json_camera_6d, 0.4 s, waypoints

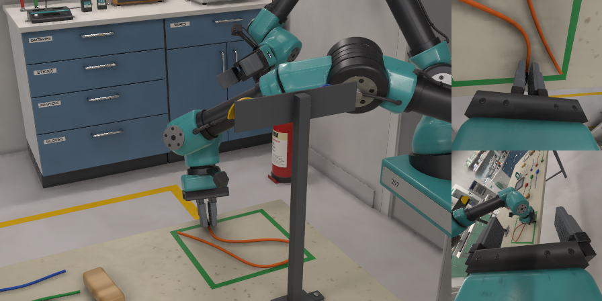R 23 -187 1473, -68 45 -59, -54 23 81, 94. L -38 153 1313, 10 99 4, -97 11 -21, 9. Camera 686, -1 -92 -40
{"right": {"position": [0.023, -0.187, 1.473], "rotation": [-0.497, -0.864, -0.085, -0.544, 0.233, 0.806], "gripper": 0.094}, "left": {"position": [-0.038, 0.153, 1.313], "rotation": [0.208, 0.016, -0.978, -0.973, 0.106, -0.205], "gripper": 0.009}}

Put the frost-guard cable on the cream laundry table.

{"right": {"position": [0.023, -0.187, 1.473], "rotation": [-0.497, -0.864, -0.085, -0.544, 0.233, 0.806], "gripper": 0.094}, "left": {"position": [-0.039, 0.153, 1.308], "rotation": [0.244, 0.012, -0.970, -0.963, 0.121, -0.240], "gripper": 0.000}}
